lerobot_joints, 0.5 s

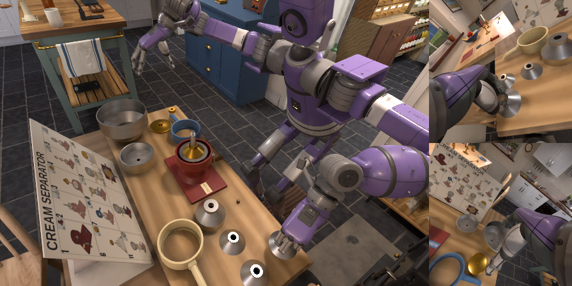R joints 137 56 -71 107 76 -95 52, 542 -234 299, 1 0 -100, 100 -9 1, 96, tips 15 -12 123, 21 106 124, 4 106 125, -13 107 122. L joints 118 91 -90 123 59 -62 54, 471 386 86, 0 0 -100, -97 -23 0, 23, tips 15 -28 124, 24 -65 126, 7 -66 125, -10 -42 56. Torso joints 336. Base. Camera 788 495 667, -41 -60 -69, -84 54 4
{"right_j1.pos": 137.1, "right_j2.pos": 56.0, "right_j3.pos": -71.4, "right_j4.pos": 106.6, "right_j5.pos": 75.7, "right_j6.pos": -95.2, "right_j7.pos": 52.1, "right_grip.pos": 100, "right_thumb_x.pos": 15.0, "right_thumb_y.pos": -12.1, "right_thumb_z.pos": 123.0, "right_index_x.pos": 21.1, "right_index_y.pos": 105.7, "right_index_z.pos": 124.2, "right_middle_x.pos": 4.0, "right_middle_y.pos": 106.4, "right_middle_z.pos": 125.3, "right_ring_x.pos": -12.5, "right_ring_y.pos": 106.8, "right_ring_z.pos": 121.6, "left_j1.pos": 118.3, "left_j2.pos": 90.7, "left_j3.pos": -89.5, "left_j4.pos": 122.9, "left_j5.pos": 58.6, "left_j6.pos": -62.2, "left_j7.pos": 54.1, "left_grip.pos": 24, "left_thumb_x.pos": 15.1, "left_thumb_y.pos": -27.8, "left_thumb_z.pos": 124.3, "left_index_x.pos": 23.5, "left_index_y.pos": -64.9, "left_index_z.pos": 125.6, "left_middle_x.pos": 6.5, "left_middle_y.pos": -66.2, "left_middle_z.pos": 124.9, "left_ring_x.pos": -9.8, "left_ring_y.pos": -41.6, "left_ring_z.pos": 56.5, "t1.pos": 335.8, "forward.pos": 0.0, "left.pos": 0.0, "turn_left.pos": 0.0}

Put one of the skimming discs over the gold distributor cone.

{"right_j1.pos": 136.1, "right_j2.pos": 56.0, "right_j3.pos": -70.8, "right_j4.pos": 106.8, "right_j5.pos": 75.3, "right_j6.pos": -95.2, "right_j7.pos": 52.1, "right_grip.pos": 100, "right_thumb_x.pos": 14.9, "right_thumb_y.pos": -12.0, "right_thumb_z.pos": 123.1, "right_index_x.pos": 21.1, "right_index_y.pos": 105.6, "right_index_z.pos": 124.2, "right_middle_x.pos": 3.9, "right_middle_y.pos": 106.3, "right_middle_z.pos": 125.3, "right_ring_x.pos": -12.6, "right_ring_y.pos": 106.7, "right_ring_z.pos": 121.6, "left_j1.pos": 129.0, "left_j2.pos": 78.4, "left_j3.pos": -87.7, "left_j4.pos": 126.0, "left_j5.pos": 67.3, "left_j6.pos": -72.3, "left_j7.pos": 52.6, "left_grip.pos": 8, "left_thumb_x.pos": 16.0, "left_thumb_y.pos": -35.9, "left_thumb_z.pos": 122.7, "left_index_x.pos": 22.8, "left_index_y.pos": -61.1, "left_index_z.pos": 124.7, "left_middle_x.pos": 6.4, "left_middle_y.pos": -62.1, "left_middle_z.pos": 123.3, "left_ring_x.pos": -9.8, "left_ring_y.pos": -41.4, "left_ring_z.pos": 56.5, "t1.pos": 338.2, "forward.pos": 0.0, "left.pos": 0.0, "turn_left.pos": 0.0}
